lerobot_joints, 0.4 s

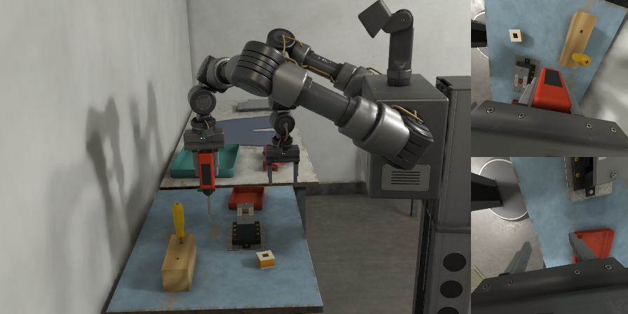R joints 118 14 -126 132 -52 3 -79, 387 -145 134, 0 0 -100, 99 16 0, 74. L joints 121 11 -118 82 -73 33 79, 579 136 272, 0 0 -100, 99 17 0, 42. Torso joints 716. Base. Camera 258 1355 749, 18 -93 -33, -98 -17 -5
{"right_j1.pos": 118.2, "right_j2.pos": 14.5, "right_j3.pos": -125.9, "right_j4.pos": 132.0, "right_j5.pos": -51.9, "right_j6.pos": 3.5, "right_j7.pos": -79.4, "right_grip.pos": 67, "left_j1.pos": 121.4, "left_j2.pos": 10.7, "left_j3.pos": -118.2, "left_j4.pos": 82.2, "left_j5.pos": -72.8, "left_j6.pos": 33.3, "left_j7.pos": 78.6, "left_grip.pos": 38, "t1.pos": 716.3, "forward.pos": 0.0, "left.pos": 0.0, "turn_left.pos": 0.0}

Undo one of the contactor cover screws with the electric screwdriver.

{"right_j1.pos": 118.2, "right_j2.pos": 14.4, "right_j3.pos": -125.8, "right_j4.pos": 132.0, "right_j5.pos": -51.9, "right_j6.pos": 3.4, "right_j7.pos": -79.4, "right_grip.pos": 67, "left_j1.pos": 122.6, "left_j2.pos": 1.7, "left_j3.pos": -114.4, "left_j4.pos": 85.6, "left_j5.pos": -69.3, "left_j6.pos": 34.1, "left_j7.pos": 92.4, "left_grip.pos": 29, "t1.pos": 716.5, "forward.pos": 0.1, "left.pos": 0.0, "turn_left.pos": 0.0}
